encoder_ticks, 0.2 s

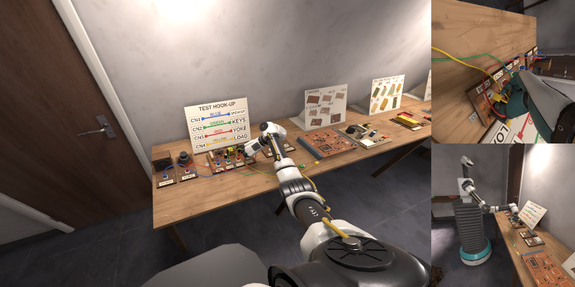R joints 35 32 65 60 -88 -130, 563 -414 70, 59 -8 -80, -23 93 -27, 12, tips 15 28 124, 15 66 126, 7 43 74, -10 40 66, -21 39 60. Torso joints 387. Base. Head -20 42. Camera 78 -33 694, 69 -25 -68, -34 -94 0
2444,2407,2790,2734,1050,574,12,15,28,124,15,66,126,7,43,74,-10,40,66,-21,39,60,387,0,0,2048,1821,2527

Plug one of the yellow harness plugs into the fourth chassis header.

2437,2396,2811,2726,1046,586,12,15,28,124,16,66,125,7,43,74,-10,40,66,-21,39,60,387,0,-8,2047,1822,2526
